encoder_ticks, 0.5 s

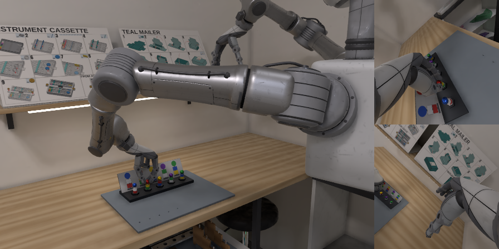R joints 102 65 -56 106 -95 97 -117, 545 -139 452, 0 0 -100, 100 0 0, 104, tips 9 -10 133, 25 112 135, 7 113 135, -11 113 131. L joints 91 51 -128 74 -7 49 66, 650 191 62, 1 0 -100, 20 98 0, 7, tips 17 -38 134, 25 -62 135, 7 -61 135, -11 -47 60. Torso joints 746. Base. Camera -158 824 497, 67 -70 -23, -73 -69 -2
3208,2787,1409,3254,967,3148,719,104,9,-10,133,25,112,135,7,113,135,-11,113,131,3086,2628,592,2890,1965,2610,2804,7,17,-38,134,25,-62,135,7,-61,135,-11,-47,60,746,0,0,2048

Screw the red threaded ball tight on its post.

3211,2787,1410,3252,969,3151,718,104,9,-10,133,25,112,135,7,113,135,-11,113,131,3055,2536,635,2703,1857,2887,2623,0,16,-45,132,25,-59,134,7,-56,133,-11,-47,60,743,0,0,2048
